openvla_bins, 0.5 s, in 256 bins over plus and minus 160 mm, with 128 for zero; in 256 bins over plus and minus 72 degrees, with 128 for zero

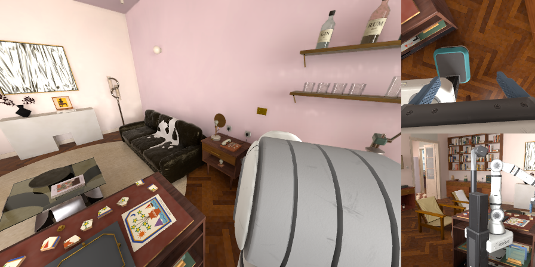R 211 280 545, 0 92 40, 92 -16 36, 110. Base. Head -22 24. Camera 1573, -1 -92 -40

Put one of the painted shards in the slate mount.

129 128 128 128 128 128 255 128 127 151 128 128
